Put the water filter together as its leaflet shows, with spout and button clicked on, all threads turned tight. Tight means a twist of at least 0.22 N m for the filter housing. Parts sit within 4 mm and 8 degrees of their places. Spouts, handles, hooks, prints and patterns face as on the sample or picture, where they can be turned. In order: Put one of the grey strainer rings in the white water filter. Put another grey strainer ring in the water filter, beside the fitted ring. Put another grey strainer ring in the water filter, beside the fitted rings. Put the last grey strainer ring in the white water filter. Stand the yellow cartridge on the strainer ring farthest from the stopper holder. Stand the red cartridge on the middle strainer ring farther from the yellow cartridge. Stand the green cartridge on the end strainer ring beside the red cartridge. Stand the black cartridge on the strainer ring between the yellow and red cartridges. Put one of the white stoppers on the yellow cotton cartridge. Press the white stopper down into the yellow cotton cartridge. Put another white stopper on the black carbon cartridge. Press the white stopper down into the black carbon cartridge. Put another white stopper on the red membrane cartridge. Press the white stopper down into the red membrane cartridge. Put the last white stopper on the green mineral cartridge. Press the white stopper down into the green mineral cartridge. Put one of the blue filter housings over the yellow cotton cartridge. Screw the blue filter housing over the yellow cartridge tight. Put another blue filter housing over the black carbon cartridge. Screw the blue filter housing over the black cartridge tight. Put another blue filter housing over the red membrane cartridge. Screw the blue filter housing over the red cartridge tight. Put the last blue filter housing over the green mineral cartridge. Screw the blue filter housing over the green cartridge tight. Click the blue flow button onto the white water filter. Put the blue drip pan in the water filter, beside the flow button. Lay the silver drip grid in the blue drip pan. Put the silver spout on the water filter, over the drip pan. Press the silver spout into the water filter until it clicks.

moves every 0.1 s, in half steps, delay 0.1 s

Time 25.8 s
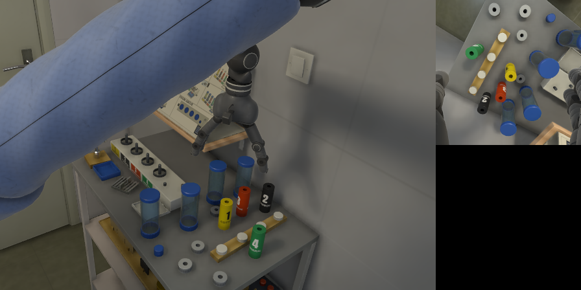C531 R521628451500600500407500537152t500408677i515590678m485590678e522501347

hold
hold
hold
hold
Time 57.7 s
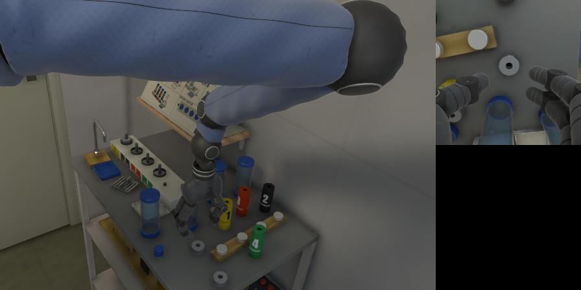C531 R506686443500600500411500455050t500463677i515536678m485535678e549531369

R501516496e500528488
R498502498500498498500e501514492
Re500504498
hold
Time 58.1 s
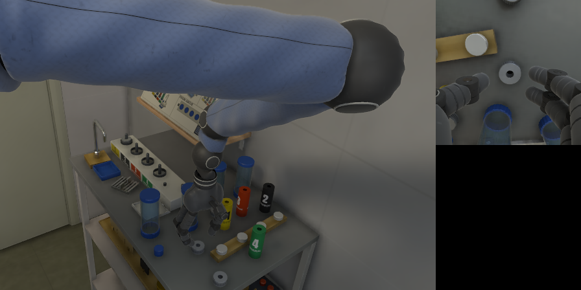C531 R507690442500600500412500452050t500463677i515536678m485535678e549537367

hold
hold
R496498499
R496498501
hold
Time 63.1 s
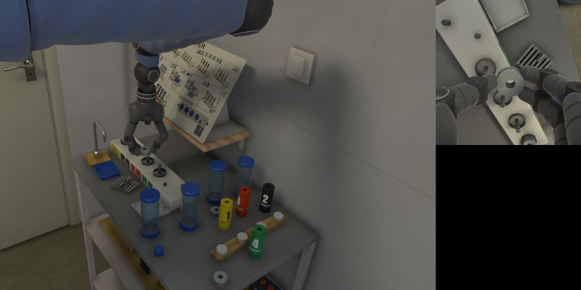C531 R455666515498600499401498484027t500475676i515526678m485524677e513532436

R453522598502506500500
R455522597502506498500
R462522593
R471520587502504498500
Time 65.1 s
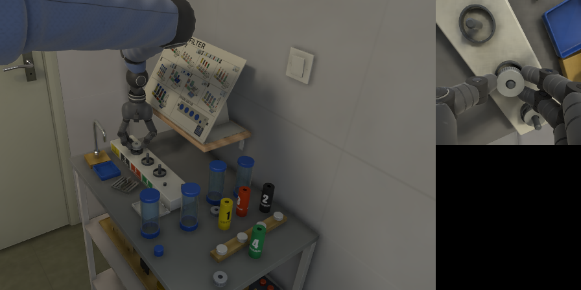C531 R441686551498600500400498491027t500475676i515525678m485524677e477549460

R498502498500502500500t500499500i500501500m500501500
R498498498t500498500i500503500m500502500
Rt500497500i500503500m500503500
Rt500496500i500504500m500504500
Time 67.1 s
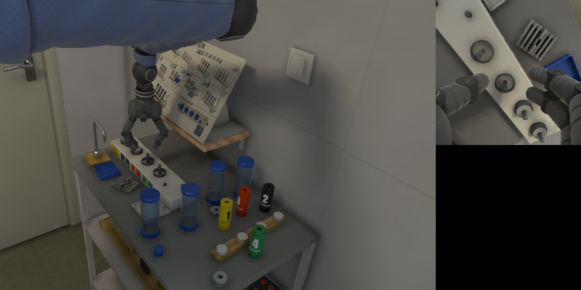C531 R455668520499600501400499495050t500463677i515536678m485536678e511536438

R554470405498500500500
R556474405
R556476405
R556478405
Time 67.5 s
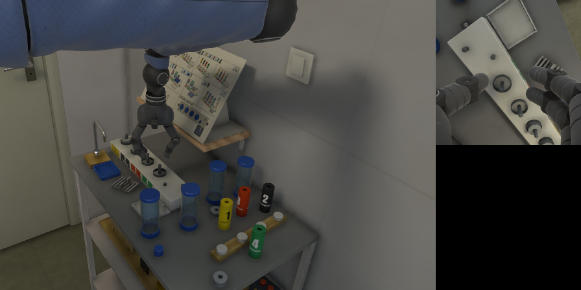C531 R467662500499600501400499495050t500463677i515536678m485536678e526531420

R556480405
R557482403498500498500
R557488403
R556492405
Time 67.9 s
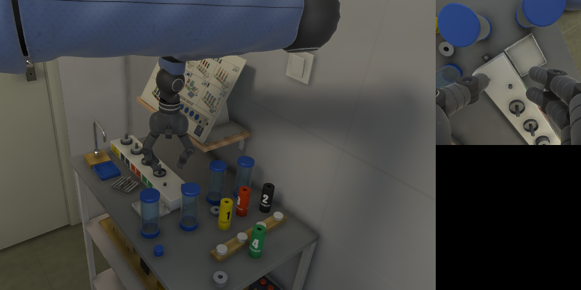C531 R479658480499600501400499495050t500463677i515536678m485536678e538528400

R556502407
R556510407e532490406
R558522407e528492405
R558530411e524508403
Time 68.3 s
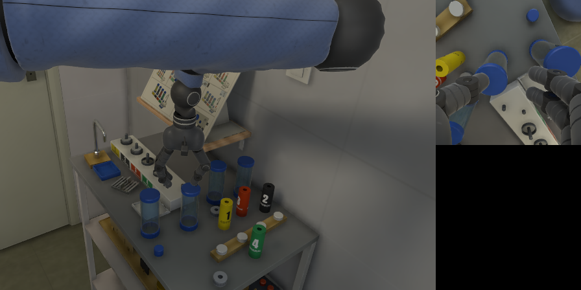C531 R492659460499600501400499495050t500463677i515536678m485536678e546528379

R553540413e520520406
R553544415e515518411
R553550417e513518411
R553552417500498498500
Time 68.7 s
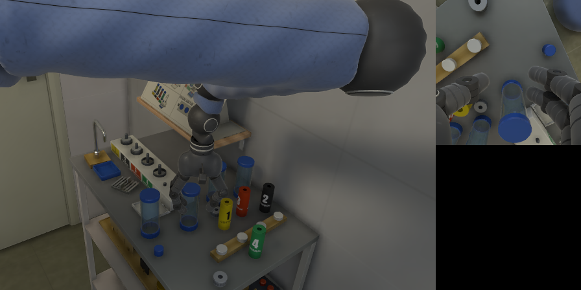C531 R504667442499600500400499495050t500463677i515536678m485536678e551530359

R552554421
R550556424
R547558430
R539554439
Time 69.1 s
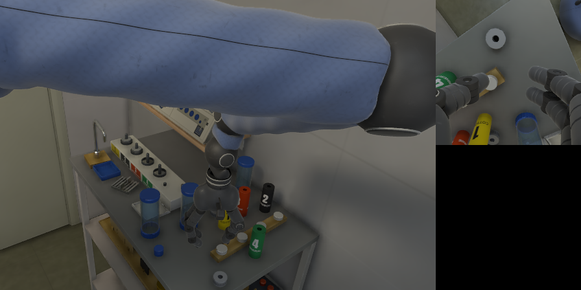C531 R516680426500600500400500494050t500463677i515536678m485536678e552534343

R526542457
R514530474
R506512489e500498498
Re500498500
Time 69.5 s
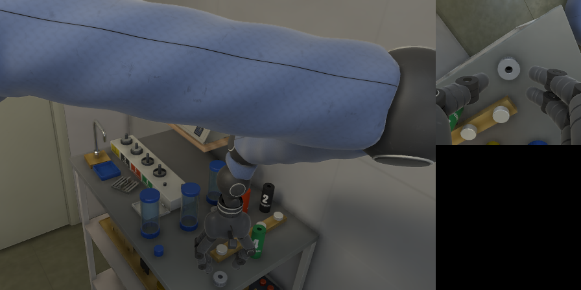C531 R522690416500600500400500494050t500463677i515536678m485536678e552537335

hold
hold
R496510497
R496526499
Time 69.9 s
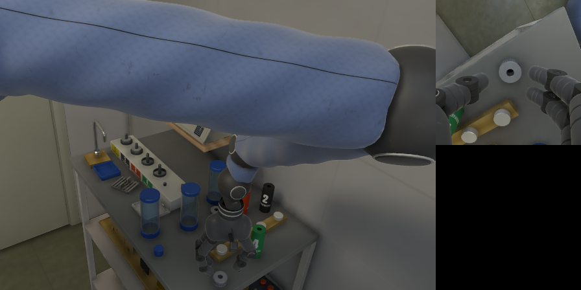C531 R523690415500600500400500494050t500463677i515536678m485536678e552536335

R496538499
R496538501
R498532500
R498524498t500504500i500496500m500497500
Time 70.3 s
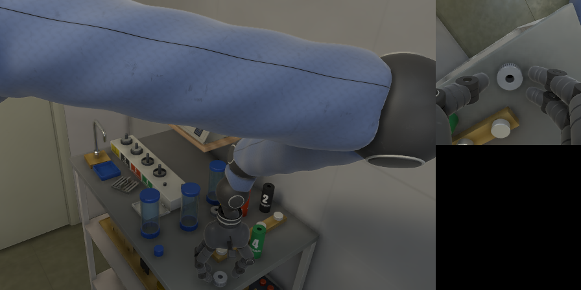C531 R523697416500600500400500494050t500463677i515536678m485536678e552539339

R496510497t500505500i500495500m500496501
Rt500505500i500495500
R498498500500500502500t500505500i500495500m500496500
Rt500505500i500495500m500495500
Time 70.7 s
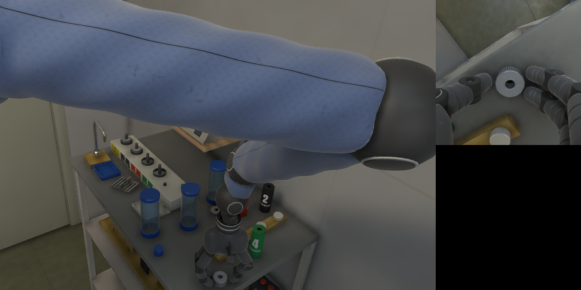C531 R523701415500600500400500494042t500467677i515532678m485533678e552541340

Rt500505500i500495500m500495500
Rt500505500i500495500m500495500
R498498500502500502500t500505500i500495500m500495500
Rt500501500i500499500m500495500
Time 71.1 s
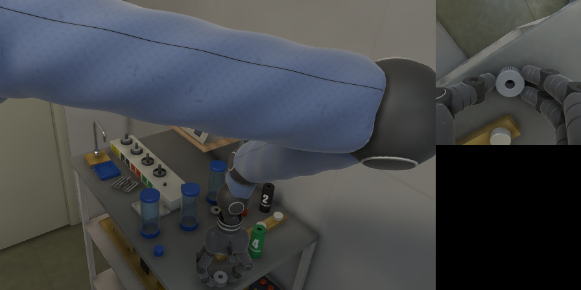C531 R523701415499600500400499494032t500472677i515526678m485527678e552541340

R496498497500500502500t500499500m500495500
Rt500504499i500497499m500498499
Rt500509497i500493498m500496498
Rt500515495i500490497m500493497
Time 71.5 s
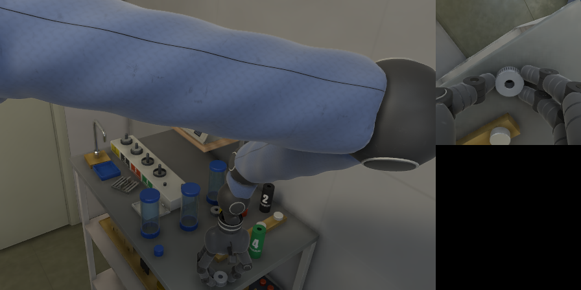C531 R523701415498600500400498494030t500472677i515525678m485524678e552541340

R498496500i500490497m500491497
R498480500e501492496
R496460501e502484488
R486444510e503476490
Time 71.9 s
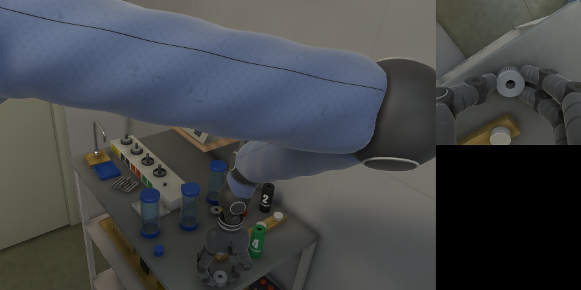C531 R523700416498600500400498494028t500474676i515525678m485524678e552540339

R475434521
R460426541
R445424555
R438426566498502500500
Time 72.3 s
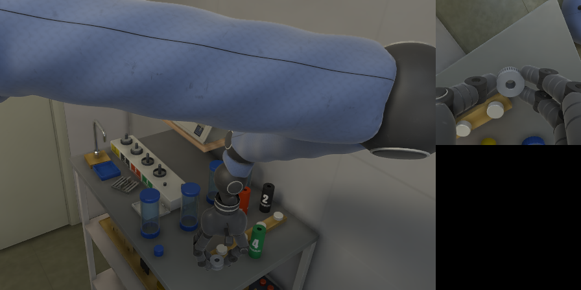C531 R518687420498600501400498494028t500474676i515525678m485524678e552536339

R435430569
R433434569500502500500e495478572
R433436571
R433440573
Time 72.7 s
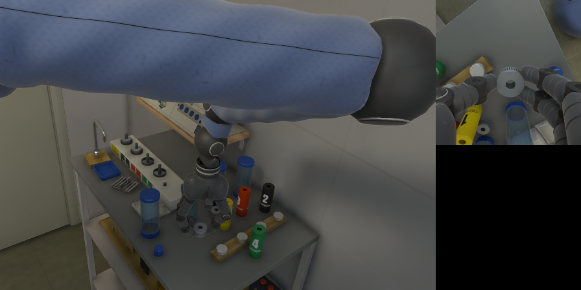C531 R505673434498600501400498495028t500474676i515525678m485524678e552532352

R432446575498502500500
R433450583e482482596
R433458587e477484598
R438472592e471492601
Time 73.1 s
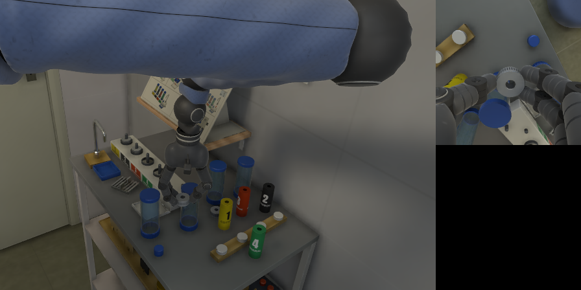C531 R492661451498600500400498496028t500474676i515525678m485524678e548528372

R441486596500502500500e466498604
R445500597e459506603
R447506599e457512601
R449512602
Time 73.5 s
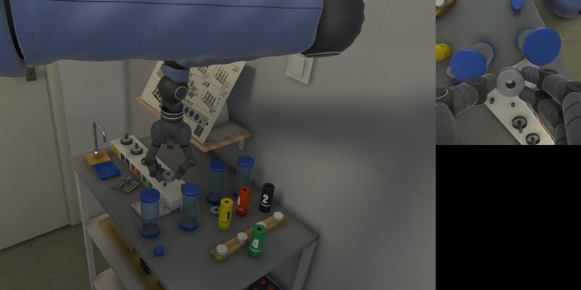C531 R480659471498600500400498497028t500474676i515525678m485524678e541527394

R449520600
R451518600
R453524598502500500500e443520585
R453526598e437520586
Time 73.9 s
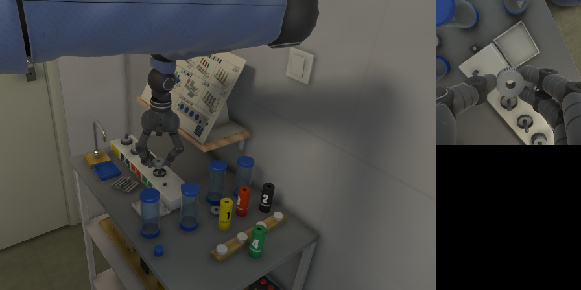C531 R469662493498600499400498497028t500474676i515525678m485524678e530531415

R455526602
R457528601
R461528599
R468528594
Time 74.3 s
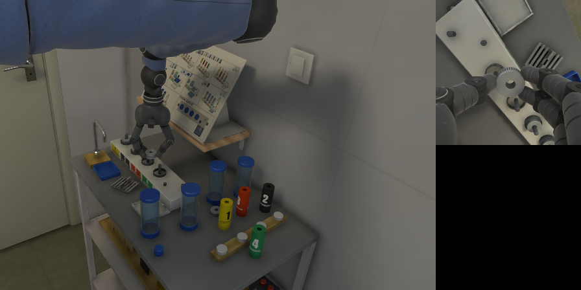C531 R460669514498600499400498497028t500474676i515525678m485524678e515535433

R473528585502498498500
R482522564e445520544
R490514539502498498500e464510527
R498506516
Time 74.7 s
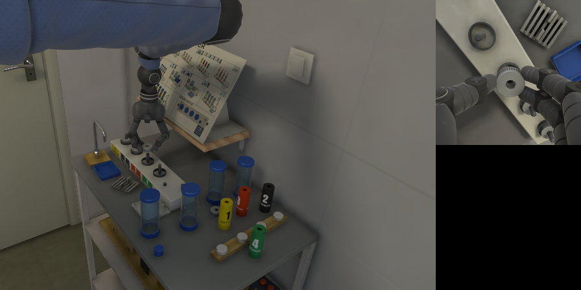C531 R455675532498600499400498497028t500474676i515525678m485524678e501540446

hold
R500498498502500500500
hold
Rt500511497i500489497
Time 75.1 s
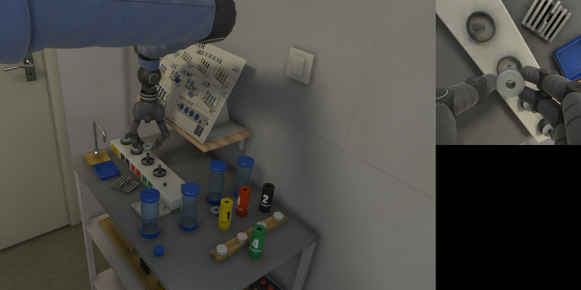C531 R455676535498600500400498496028t500474676i515525678m485524678e499541447

R496504499
R496514497
R498522498
R498526498
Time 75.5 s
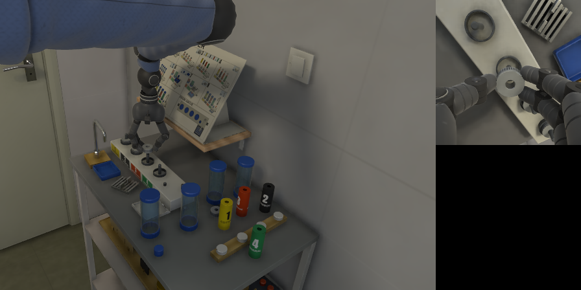C531 R454678535498600500400498496028t500474676i515525678m485524678e499542447

R498528498
R496528497
R496528499
R496524499t500509497i500492497m500493498
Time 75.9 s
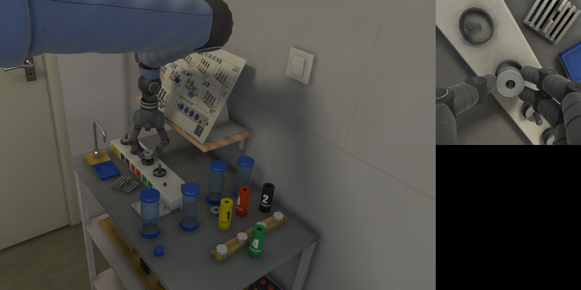C531 R455684535498600500400498496028t500474676i515525678m485524678e498546448

R498512500t500503499i500497499m500498499
R498502498t500499500i500501500m500501500
R498500498500502500500t500498500i500502500m500502500
Rt500497500i500504500m500503500
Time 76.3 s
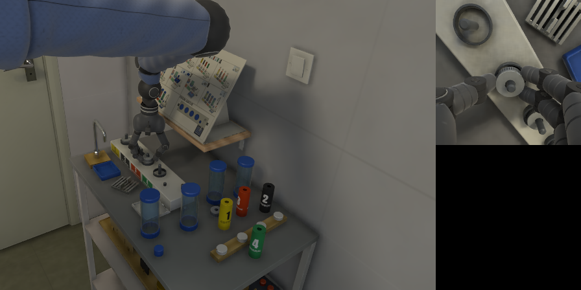C531 R455687535498600500400498496029t500473676i515525678m485525678e497548448

Rt500496500i500505500m500505500
Rt500492500i500509501m500510501
Rt500494500i500507500m500512501
Ri500504500m500506500
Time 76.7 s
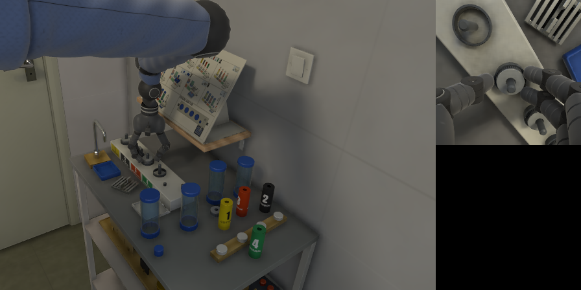C531 R455688535497600500400497497039t500468677i515530678m485529678e497549448

hold
Rm500499500
R498496498
R498494498
hold
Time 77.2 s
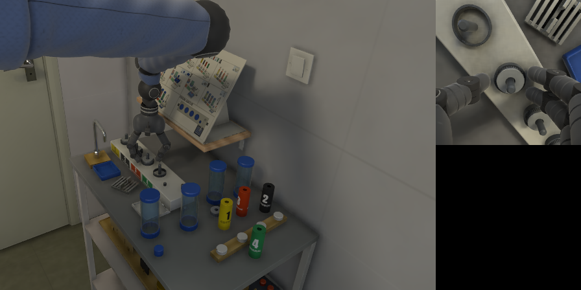C531 R455688535498600500400498497048t500464677i515534678m485535678e497549448

hold
hold
R496482497
R497466495500502498500t500499500i500501500m500501500
R498454486500504498500
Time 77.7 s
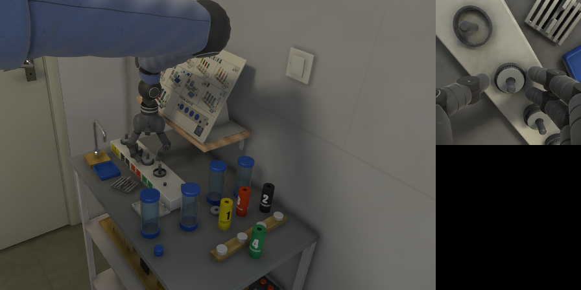C531 R454687534498600500400498497048t500464677i515534678m485535678e497548448

R500454470500508500500t500499500e527474484
R511454451500510500500
R525456437502512500500
R543466429502514500500
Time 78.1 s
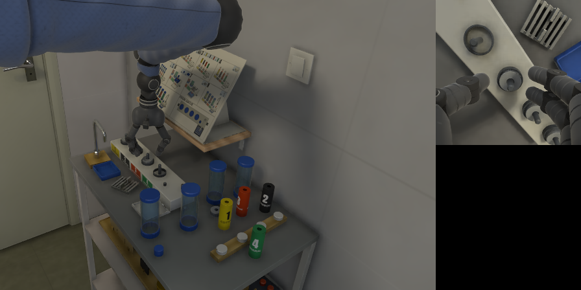C531 R455678529498600501400498502049t500463677i515535678m485536678e504542443

R556482423500514500500
R564494423500514500500e563498430
R570502423502514498500e564498423
R574508424502512498500e560500422
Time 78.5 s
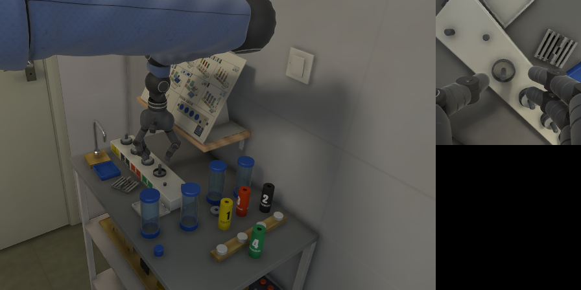C531 R467673513499600503401498512049t500463677i515535678m485536678e519539429

R574512424502512498500e556506419
R575512428502512498500e552506419
R579514431502512498500e548508418
R584518440502510498500e541504425
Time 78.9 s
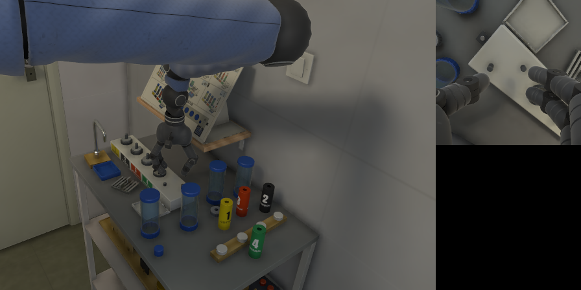C531 R483676498500600505402499521049t500463677i515535678m485536678e531539411

R588522448502508498500
R592528465
R592532477
R583534484502502498500e513512468
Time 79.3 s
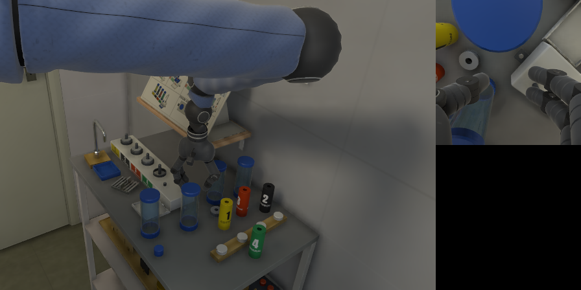C531 R502681487501600507404500526049t500463677i515535678m485536678e539540396

R571532482
R549526481500502498500
R529516482
R512506490
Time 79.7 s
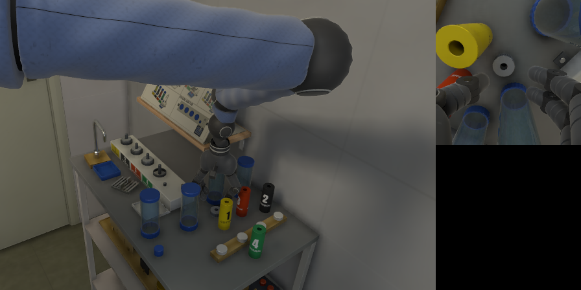C531 R518688484502600507404500527049t500463677i515535678m485536678e541542390

hold
hold
R496498499
hold
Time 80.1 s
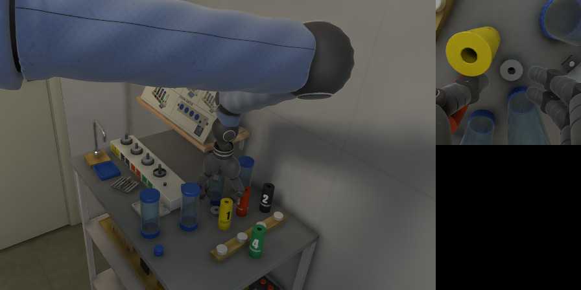C531 R520690482502600507404500528049t500463677i515535678m485536678e542543389

hold
R496510499
R494524499
R494538499
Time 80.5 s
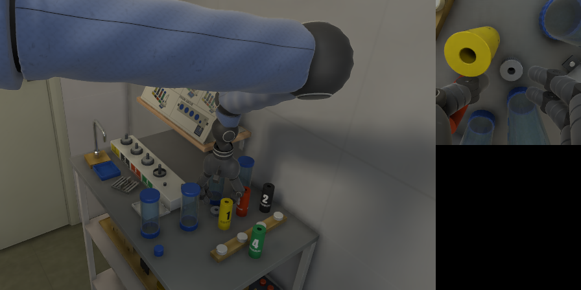C531 R520691483502600507404500528049t500463677i515535678m485536678e542543390

R498540500
R496534499
R498524500t500504500i500496500m500496500
R496512497502500500500t500505500i500495500m500495500e495510507
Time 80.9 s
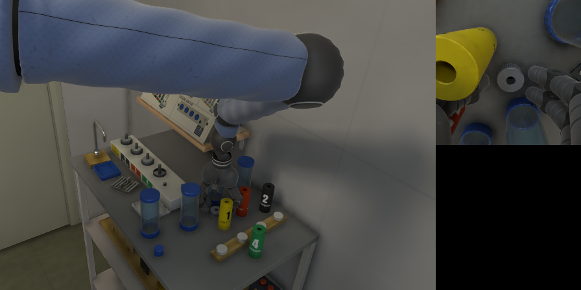C531 R519699483502600507404500528049t500463677i515535678m485536678e540548392

Rt500505500i500495500
Rt500505500i500496500m500495500
R498500498500500502500t500505500i500495500m500495500
Rt500505500m500495500
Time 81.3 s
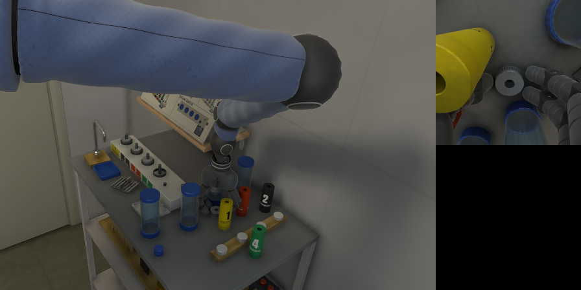C531 R519701483502600507404500528040t500469677i515532678m485531678e540549392

Rt500505500i500496500m500495500
R498500500502500500500t500505500i500496500m500495500
Rt500505500i500496500m500495500
R496500499t500500499i500496500m500501500
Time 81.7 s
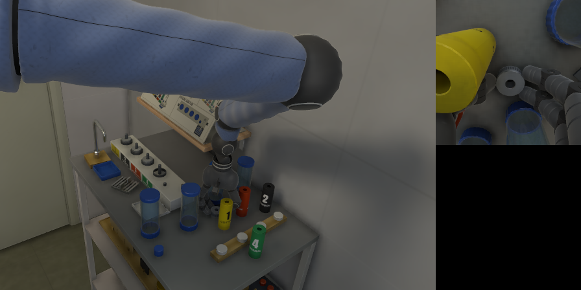C531 R519701483501600507404499528031t500473677i515527678m485525678e540549392

Rt500504498i500498499m500497499
R496500499t500510497i500495498m500493498
Rt500514496i500493498m500490497
R496496499i500492498
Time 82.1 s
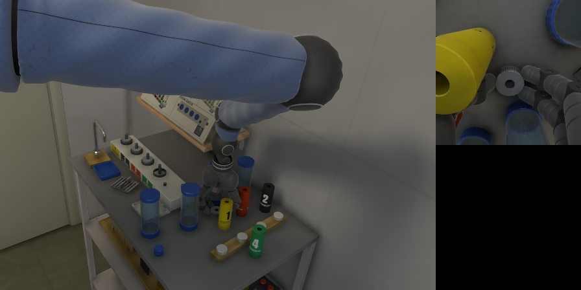C531 R519701483501600507404498528029t500474676i515526677m485524678e540549392

R496482499i500491498
R496464499
R487448504500498500500
R473442508500496500500
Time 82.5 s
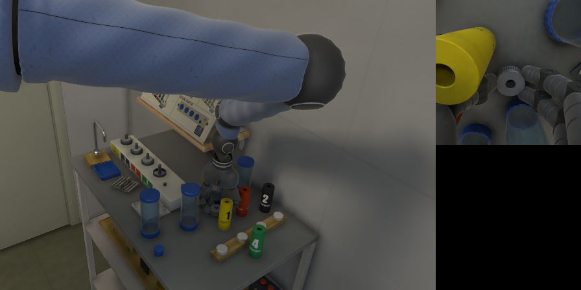C531 R519698483500600508404498528027t500475676i515526678m485524678e541547390

R452436513e498474516
R433432516e495472523
R418438518500502502500e492478527
R412446521500504502500
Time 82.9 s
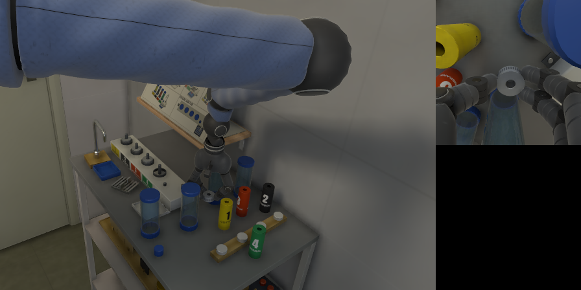C531 R510685485500600508403498526027t500475676i515526678m485524678e541541392

R412458534498506500500
R414468546
R417478558498504500500e461502575
R420480565e456500578
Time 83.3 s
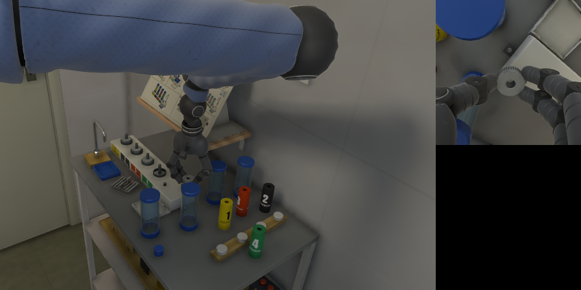C531 R493677492500600508404498529027t500475676i515526678m485524678e537539401

R423482571500502500500e452500580
R427486572
R435492569
R445502561
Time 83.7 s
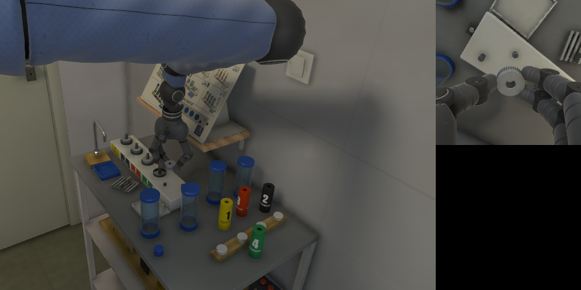C531 R477673507500600507405498531027t500475676i515526678m485524678e527539418

R459510543
R476512527
R490508511
hold
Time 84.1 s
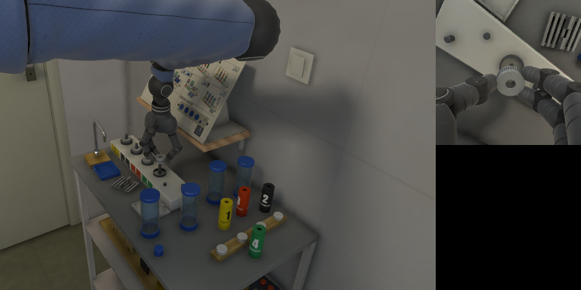C531 R468676517500600507405498531027t500475676i515526678m485524678e519542428

R498496498
hold
R496498499
R496506499
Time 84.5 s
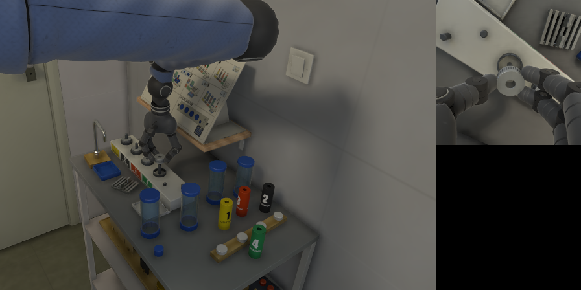C531 R468676518500600508405498531027t500475676i515526678m485524678e519542428

R496512499
R498520500
R498526498e493518503
R498530498e491518507
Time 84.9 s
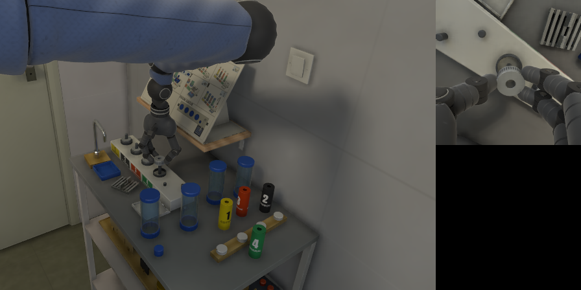C531 R468679518500600508405498531027t500475676i515526678m485524678e518544429

R496528497e491518507
R496526499
R498522500t500508498i500493498m500493498
R498514500t500503499i500498499m500498499
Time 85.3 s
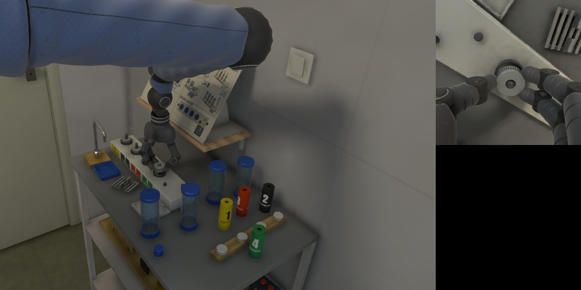C531 R468685518500600507405498531027t500475676i515526678m485524678e516547430

Rt500499500i500501500m500501500
R496498497500502500500t500498500i500503501m500502500
Rt500497500i500504501m500504500
Rt500496500i500505500m500505500
